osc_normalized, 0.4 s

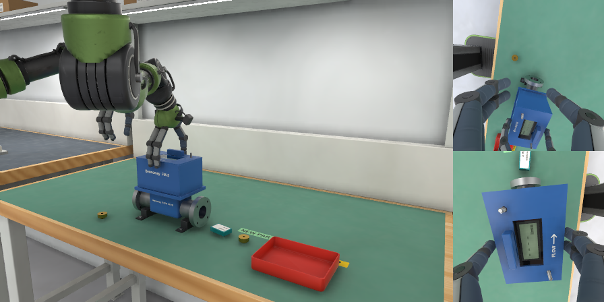R 496 -60 184, 0 0 -100, -99 12 0, 107, tips 0 -62 146, 12 62 147, -12 62 147. L 475 104 247, 0 0 -100, 100 5 0, 58, tips 0 38 145, 12 -37 147, -12 -37 147. Base. Camera -292 -606 404, 89 42 -21, 42 -91 0

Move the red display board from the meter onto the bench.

[0.001, -0.001, -0.005, 0.000, 0.000, 0.000, -0.50, 0.000, 0.048, 0.003, 0.000, -0.039, 0.002, 0.000, -0.035, 0.003, 0.000, 0.000, 0.000, 0.000, 0.000, 0.000, 0.09, 0.000, 0.000, 0.000, 0.000, 0.000, 0.000, 0.000, 0.000, 0.000, 0.000, 0.000, 0.000]
